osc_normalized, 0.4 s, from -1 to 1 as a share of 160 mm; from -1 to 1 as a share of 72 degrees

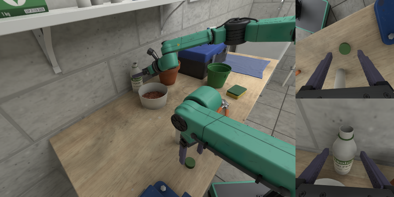R 664 -500 134, 70 -54 -47, -62 -79 -1, 80. L 481 -27 54, 1 0 -100, 90 43 1, 64. Camera 594 224 500, 4 -79 -61, -100 1 -8

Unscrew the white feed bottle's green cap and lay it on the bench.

[-0.192, 0.150, 0.248, 0.000, 0.000, 0.000, -1.00, -0.003, -0.001, 0.319, 0.001, 0.004, 0.000, -0.70]
